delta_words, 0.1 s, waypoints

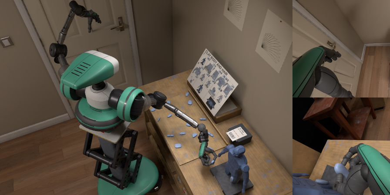R 277 1499 791, 66 35 -66, -75 30 -59, 10, tips 18 29 106, 18 64 108, 7 45 63, -10 43 56, -22 42 51. L -436 1004 1579, 0 100 0, -47 0 -88, 96, tips 15 12 123, 21 -106 124, 4 -106 125, -13 -107 122, -28 -104 102. Base. Camera 1633, -6 74 67, 100 9 0

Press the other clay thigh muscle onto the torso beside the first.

R right 22 down 12 near 30 tipnear 10 ccw 21 tipright 1 close 10t500505498i501494497m500500501r500500501l500500500 L right 0 B500500500
